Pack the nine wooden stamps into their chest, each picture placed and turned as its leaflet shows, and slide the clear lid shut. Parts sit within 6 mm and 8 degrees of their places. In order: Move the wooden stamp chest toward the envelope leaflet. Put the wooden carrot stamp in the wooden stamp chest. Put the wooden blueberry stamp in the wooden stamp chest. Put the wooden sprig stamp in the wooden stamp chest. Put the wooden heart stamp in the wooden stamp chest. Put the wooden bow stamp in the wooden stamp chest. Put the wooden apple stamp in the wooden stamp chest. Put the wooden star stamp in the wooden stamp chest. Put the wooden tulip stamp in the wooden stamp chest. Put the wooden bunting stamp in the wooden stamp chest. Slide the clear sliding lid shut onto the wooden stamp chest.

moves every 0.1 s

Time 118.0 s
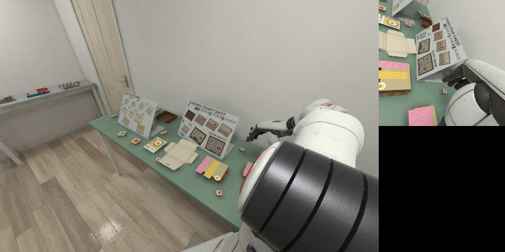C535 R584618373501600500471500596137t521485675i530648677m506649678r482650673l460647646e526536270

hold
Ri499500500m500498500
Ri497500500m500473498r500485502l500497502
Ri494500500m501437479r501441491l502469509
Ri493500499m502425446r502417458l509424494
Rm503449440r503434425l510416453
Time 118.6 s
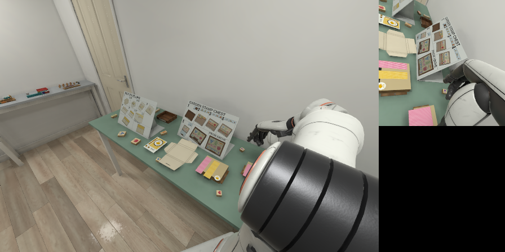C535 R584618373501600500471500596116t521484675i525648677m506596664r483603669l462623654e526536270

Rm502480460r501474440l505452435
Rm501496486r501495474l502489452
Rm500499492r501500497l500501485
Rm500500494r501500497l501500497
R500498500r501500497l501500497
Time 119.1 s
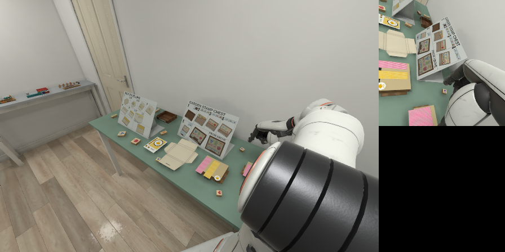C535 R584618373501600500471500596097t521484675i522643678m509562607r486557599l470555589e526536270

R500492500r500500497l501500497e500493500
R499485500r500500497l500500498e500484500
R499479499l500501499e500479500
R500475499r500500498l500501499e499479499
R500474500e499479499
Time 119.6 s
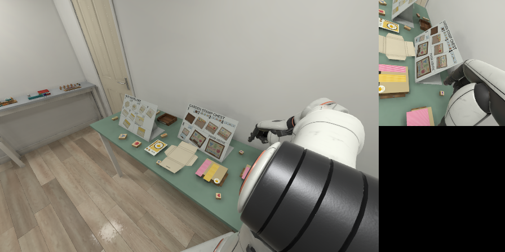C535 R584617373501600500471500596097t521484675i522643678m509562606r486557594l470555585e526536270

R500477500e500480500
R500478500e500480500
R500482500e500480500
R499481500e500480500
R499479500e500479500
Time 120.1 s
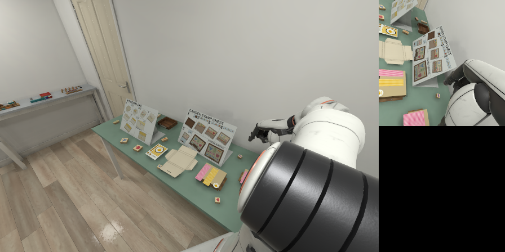C535 R584616373501600500471500596097t521484675i522643678m509562606r486557594l470556585e526536270

R500479499e500479500
R500480499e500480500
R500482500e500480500
R500487500e501481501
R499494500e501489501
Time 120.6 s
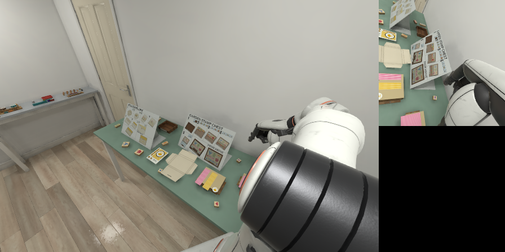C535 R584618373501600500471500596097t521484675i522643678m509562606r486557594l470556585e526536270

hold
hold
hold
hold
hold
B502502500
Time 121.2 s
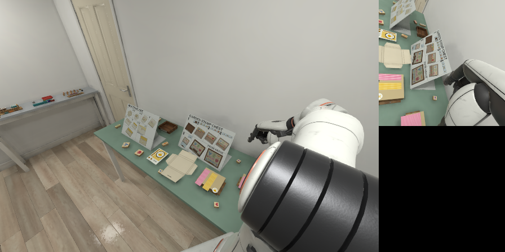C535 R584618373501600500471500596097t521484675i522643678m509562606r486557594l470556585e526536270

B506505500
B511508500
B516512500
B520516500
B524519500
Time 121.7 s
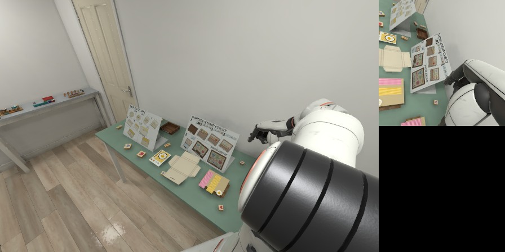C535 R584618373500600500471500596097t521484675i522643678m509562606r486557594l470556585e526536270

B529523500
B533526500
B537529500
B541532500
B543534500
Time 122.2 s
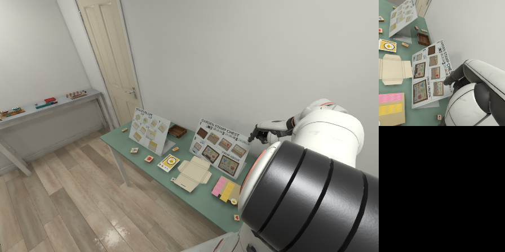C535 R584618373500600500471500596097t521484675i522643678m509562606r486557594l470556585e526536270

B546536499
B549538499
B552540500
B553542500
B554543500
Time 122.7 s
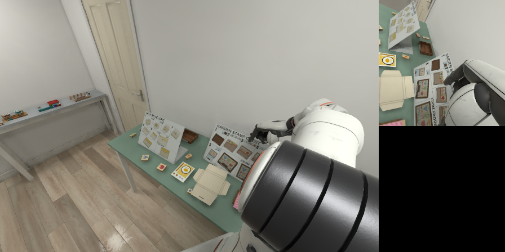C535 R584618373501600500471500596097t521484675i522643678m509562606r486557594l470556585e526536270

B556544500
B557545500
B557545500
B556544500
B557544500
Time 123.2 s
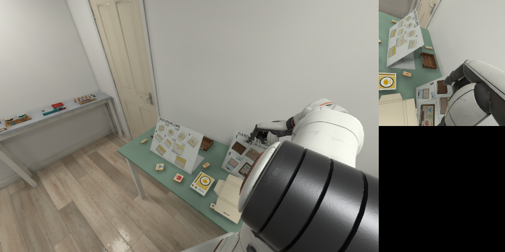C534 R584618373501600500471500596097t521484675i522643678m509562606r486557594l470556585e523536272

B556544500
B554543499
B553542499
B552541500
B549538500
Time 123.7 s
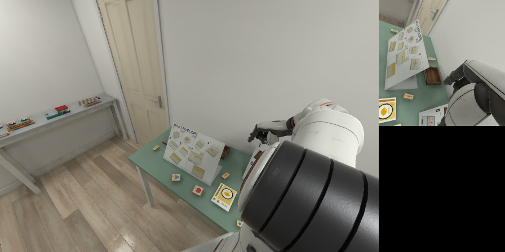C535 R584618373501600500471500596097t521484675i522643678m509562606r486557594l470556585e527536270

B547537500
B543533500
B540531500
B536528500
B532526500
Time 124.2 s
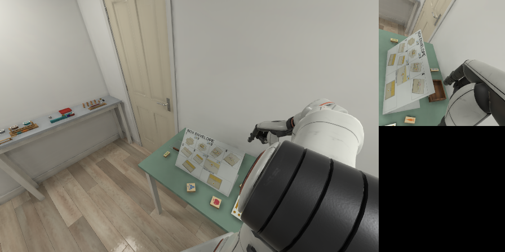C535 R584618373501600500471500596097t521484675i522643678m509562606r486557594l470556585e527536270

B529523500
B525519500
B520515500
B515512500
B511509500
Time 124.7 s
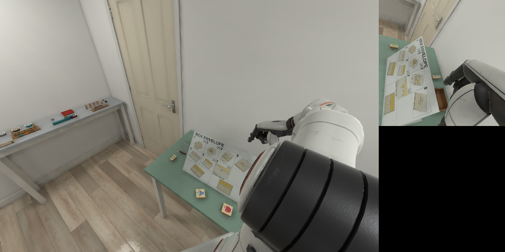C535 R584618373501600500471500596097t521484675i522643678m509562606r486557594l470556585e526536270

B506505500
hold
hold
hold
hold
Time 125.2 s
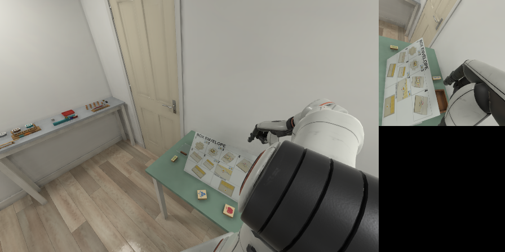C534 R584618373501600500471500596097t521484675i522643678m509562606r486557594l470556585e526536270

R501503510499497500500t500501500i499500500
R504506521499494499500t500507501i500495500
R508511535499491498500t500512501i500490500
R510515545498488498500t500515501i500489500
R510521554498487497500t500513500i500489499
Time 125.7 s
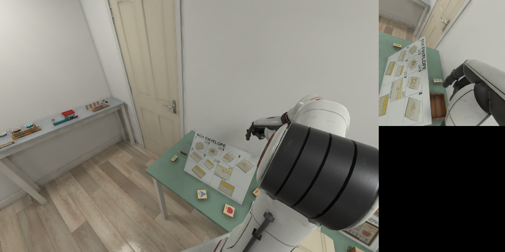C534 R587623387503600497458504591079t522497677i521632678m509562606r486557594l470556585e538537284

R509526557499486497500t500512500i500489500
R507532556500486498500t500513500i500489500
R505537552500487499500t500512500i500487500
R502543547499489500500t500511500i500488500
R499548544498490501500t500510500i500488500
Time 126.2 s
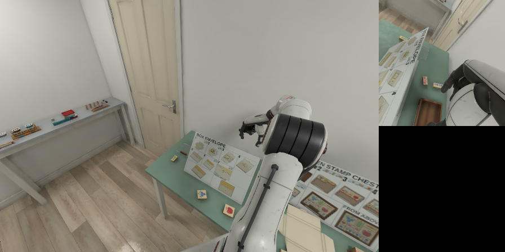C535 R590642416506600493437510577049t522517677i521612678m509562606r486557594l470556585e556553314

R497552540499491501500t500510500i500488500
R496554538500491500500t500510500i500488500
R495555534501492500500t500510500i500488500
R494555532501492499500t500510500i500490500
R494551528502492498500t500510500i500494500
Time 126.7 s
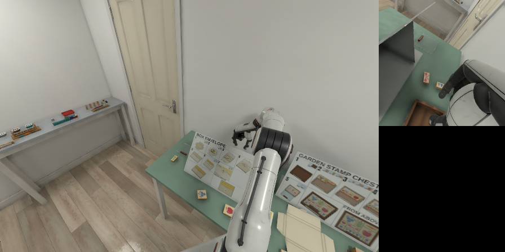C535 R589669434506599489426512566026t522531677i522596678m509562606r486557594l470556585e564580338

R494546524503494497500t500499500i500498500
R496535517503496498500t500503499i500493498m500500498r500500498l500500499
R497524511503497498500t500503500i500499500m500501500r499500500l501500500
R499511505m500500501r500500501
R500502501502499499500t499504501i499502501m500500501r500500501
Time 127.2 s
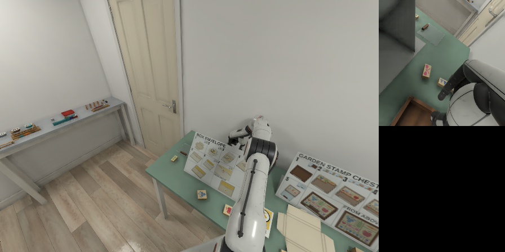C535 R586690445510599491420513559016t522539677i522591678m509562605r486557594l470556585e564596345

Rt500503499i500497499
R500498499t500502500i499500500
hold
hold
R499498498
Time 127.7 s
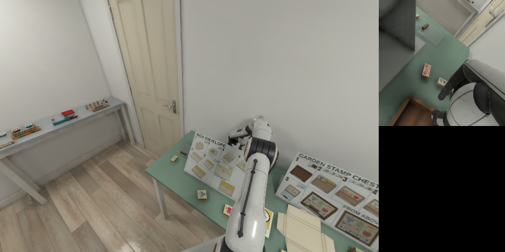C535 R586689445511599493420513558013t521542677i521591678m509562606r486557594l470556585e564595345

R499497498i501500500m499500500
hold
hold
hold
R498506495
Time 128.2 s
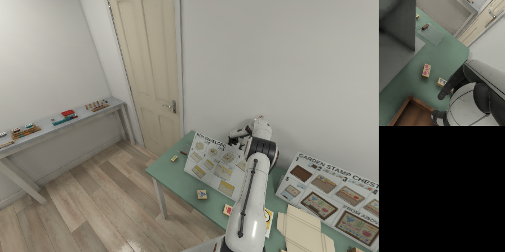C535 R586689445511599493420513558013t521542677i523591678m508562606r486557594l470556585e564595345

R497513493
R497518493
R498518494500500500500
R498517495
R499514497m499500500
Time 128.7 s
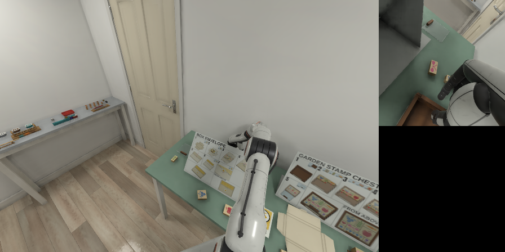C535 R585698442510599492420513558013t521542677i523591678m508562606r486557594l470556585e564595345

R499510498
R499505499
R499501499i501500500m499500500
hold
Rm499500500
Ri501500500m499500500
R500499499
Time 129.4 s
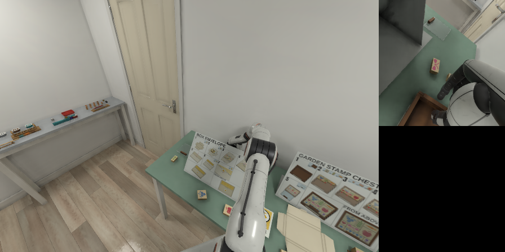C535 R585702442510599492420513558013t521542677i524590678m507562606r486557594l470556585e565597345

R500503501i501501500m499500500
R499506502
Rm499500499
hold
Ri501500500m499500500
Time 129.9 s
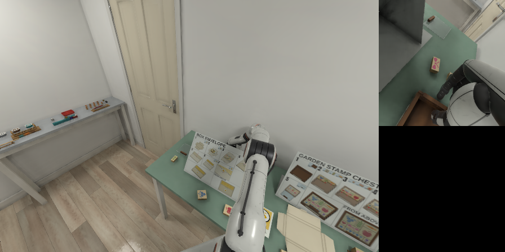C535 R585704443510599492420513558013t521542677i526590678m505562606r486557594l470556585e565599346

hold
Ri498500500m498497499
Rm499501504
Ri497501500m499501504
Rm500501504
Rm500501504
Ri497499500m500501504
Rm500501504
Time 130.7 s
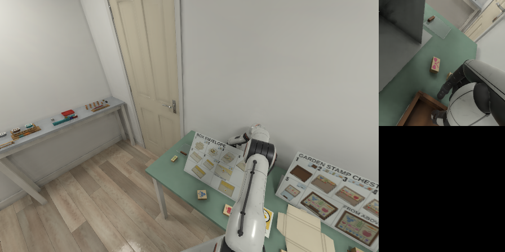C535 R585704443510599492420513558014t521542677i525592679m505561610r486557594l470556585e565599346

Rm500501504
Ri498499499m501501504
Ri497500499m501501504
Rm501502504
Rm501502504
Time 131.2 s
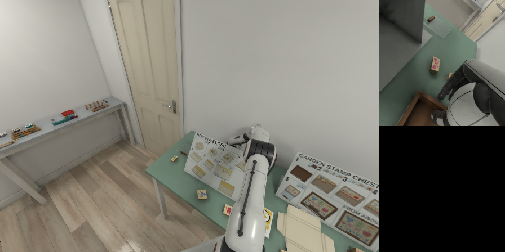C535 R585704443510599492420513558014t521542677i522591678m507562617r486557594l470556585e565599346

Ri499500500m501502504
Rt500504500i500498500m501499487
Rt500506500i501496500
Ri501496500
Rt500505500i501496500
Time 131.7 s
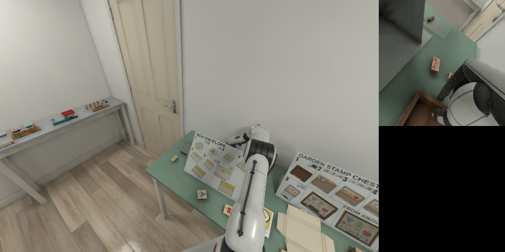C535 R585704443510599492420513558006t522547677i523586678m508563606r486557594l470556585e565599346

Rt500505500i500496500
Rt500505500i500496500
Rt500500499i500496500m501500500
R499499499t500499499i500496500
Ri500496500
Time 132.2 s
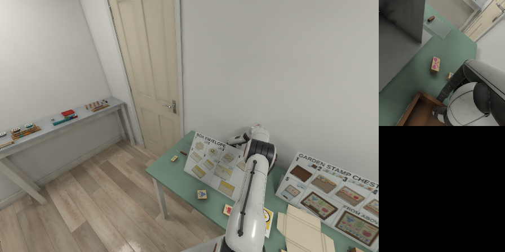C535 R585704443510599492420513558001t522549676i523580678m509562605r486557594l470556585e565599346

Ri500496500
Ri500495500
Rt500503500i500497499
Rt500508498i501493497m500499497r500501497l500500497
Rt501513496i502489495m500499495r500500496l500500496
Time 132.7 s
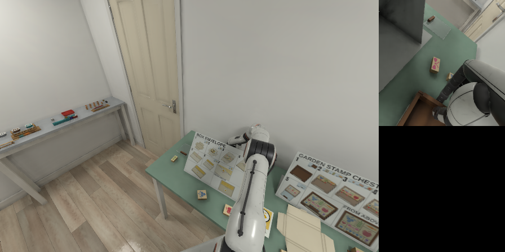C535 R585704443510599492420513558000t521549677i523577678m509562605r486557594l470556585e565599346

Rt501513496i502488495r500500496l501500496
Ri502487495m500500495r500500496l501501496
Rm500500495r500500496
R499498499500499500500i502488496m500500496r500501496l501501497
Rm500500496r500501496l500501497
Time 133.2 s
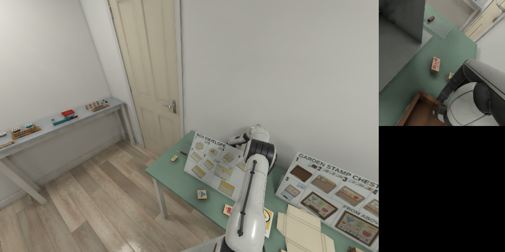C535 R585704443510599492420513558000t522551676i523576678m509562597r486557586l470557578e565599346

Rm500500496r500501496l500501497
R500497499m500500496r499501496l500501497
R500490499t501513496m500501496r499501497l500501497
R499481498
R499475498m500502498r500502498l500501499
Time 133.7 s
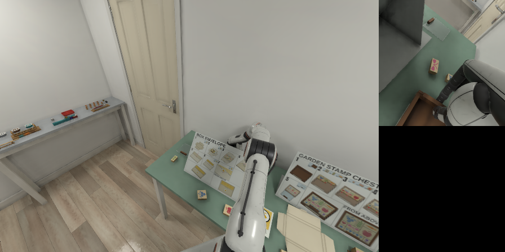C535 R585700443510599493419513558000t522551676i523576678m509563591r486558581l469559573e564597345

R498473500
R492472504500500500500
R482472510501500501500
R469474518503499502500
R457474525505498503500
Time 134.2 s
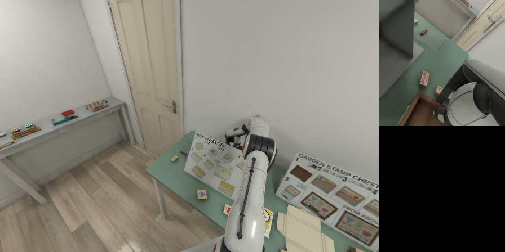C535 R577686448508600496419509558000t521550676i523576678m509564590r486560580l469559573e561591345

R451477527505498503500
R447478529506498503500
R446480528507499503500
R446481526507499503500
R445482525507499504500
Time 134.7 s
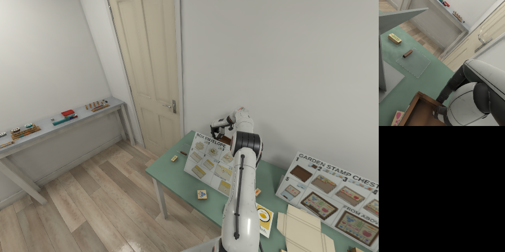C535 R548675465502600506417498555000t521550676i523576678m509564590r486560580l469559573e549590349

R444483524507499504500
R443485522507500505500
R441485520507501505500
R440486516506501506500
R439487513505502507500
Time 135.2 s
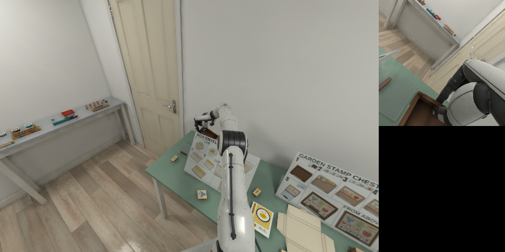C535 R516667477493598516417485554000t521550676i523576678m509564590r486560580l469559573e537591351

R440489506503503508500
R439490500501503509500
R440492491498504510500
R440494483494505512500
R443495475492505512500
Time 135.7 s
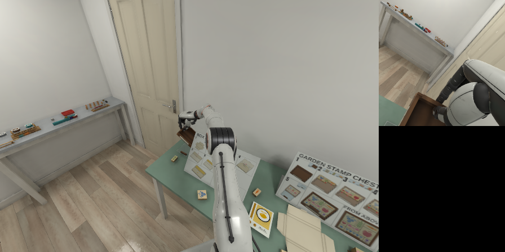C535 R485663477479597516424474560000t521550676i523576678m509564590r486560580l469559573e526585349

R447497469491504511500
R451500462489504510500
R455503456488504508500t503514496i502490497m500500499r499501499
R463506451489503505500
R471510447489502502500
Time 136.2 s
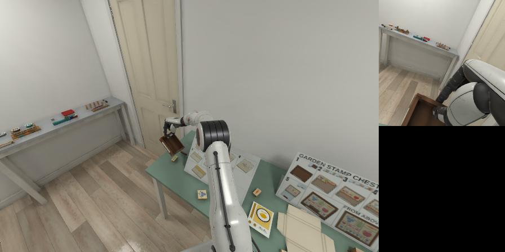C535 R456663456462593500435473571000t521550676i524576678m509564589r486560580l469559572e517571341

R482516443490501498500
R495521442493499493500
R509524443496496488500
R519525445498494484500
R526526447500491481500
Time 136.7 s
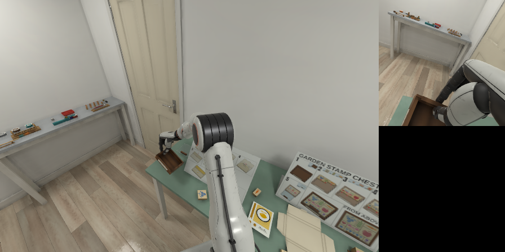C535 R454676422476596489432491573000t521550676i524576678m509564589r485561579l469559572e515557327

R529526451502490481500
R529525458502489482500
R526522466501490484500
R521518475500492488500
R515512483500494492500
